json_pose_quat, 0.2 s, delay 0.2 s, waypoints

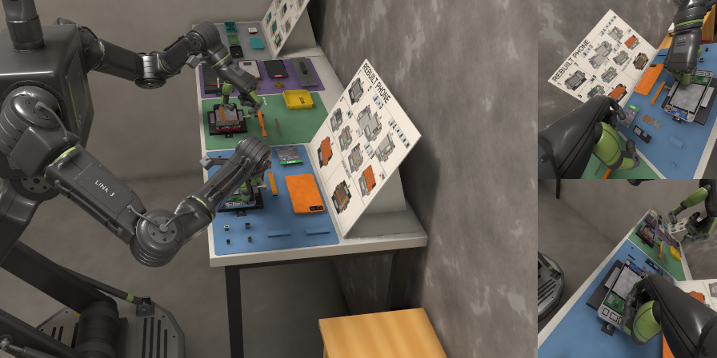R 455 -47 22, 0 1 -100, -1 100 1, 0, tips 17 40 106, 20 50 107, 7 44 64, -10 42 57, -22 42 52. L 473 171 144, 0 0 -100, -87 49 0, 25, tips 16 -19 106, 17 -75 108, 7 -44 75, -10 -40 66, -21 -39 59. Base. Camera 372 -1207 868, 10 82 -56, 99 -13 -1
{"right": {"position": [0.455, -0.047, 0.022], "rotation": [0.001, 0.004, -1.000, -0.004], "gripper": 0.000, "thumb": [0.017, 0.040, 0.106], "index": [0.020, 0.050, 0.107], "middle": [0.007, 0.044, 0.064], "ring": [-0.010, 0.042, 0.057], "little": [-0.022, 0.042, 0.052]}, "left": {"position": [0.473, 0.171, 0.144], "rotation": [0.000, -0.507, 0.862, -0.001], "gripper": 0.025, "thumb": [0.016, -0.019, 0.106], "index": [0.017, -0.075, 0.108], "middle": [0.007, -0.044, 0.075], "ring": [-0.010, -0.040, 0.066], "little": [-0.021, -0.039, 0.059]}, "base": [0.000, 0.000, 0.000]}

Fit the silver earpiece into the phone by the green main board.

{"right": {"position": [0.452, -0.055, 0.040], "rotation": [0.001, -0.051, -0.999, -0.003], "gripper": 0.001, "thumb": [0.018, 0.035, 0.107], "index": [0.019, 0.058, 0.108], "middle": [0.006, 0.044, 0.071], "ring": [-0.010, 0.041, 0.062], "little": [-0.021, 0.040, 0.055]}, "left": {"thumb": [0.016, -0.020, 0.107], "index": [0.016, -0.075, 0.108], "ring": [-0.010, -0.041, 0.065]}, "base": [0.000, -0.001, -0.001]}
